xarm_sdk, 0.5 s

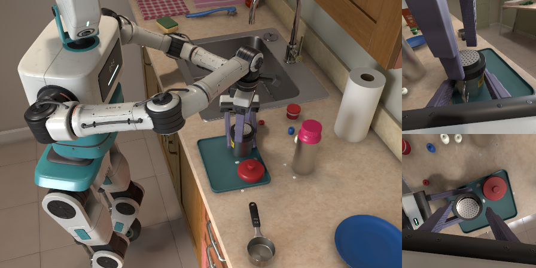R 540 16 109, 0 0 -100, -16 -99 0, 89. L 541 15 41, 15 -89 -44, -99 -17 1, 68. Base. Camera 557 -1013 1049, -10 72 -69, 99 15 0
right.set_servo_cartesian([539.7, 16.1, 109.1, -179.9, 0.3, -9.0])
right.set_gripper_position(591)
left.set_servo_cartesian([541.3, 14.7, 40.7, 179.2, -64.2, -79.4])
left.set_gripper_position(454)
base.move(0.0, 0.0, 0.0)

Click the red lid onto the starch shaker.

right.set_servo_cartesian([552.1, -46.8, 137.8, -177.1, -11.3, 1.6])
right.set_gripper_position(282)
left.set_servo_cartesian([541.1, 14.7, 40.9, 179.2, -64.2, -79.4])
left.set_gripper_position(393)
base.move(-0.1, -0.1, 0.0)
